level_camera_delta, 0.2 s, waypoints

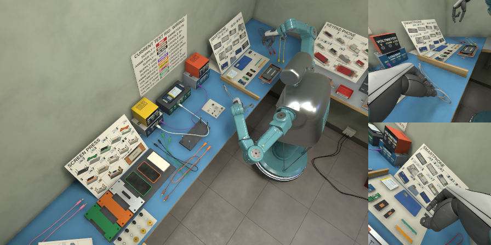R 591 1253 1456, -2 100 -3, -83 0 56, 11, tips 15 28 124, 15 65 125, 6 44 75. L 385 1398 1004, 51 84 20, 36 0 -93, 0, tips 15 -43 126, 17 -54 126, 7 -45 63. Base. Camera 1474, -1 85 53, 100 1 0

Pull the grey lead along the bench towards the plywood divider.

R500500499500500500501t500500500i500501499m500500499 L510533507500501500500t501477491i504524490m500500500 B500501500
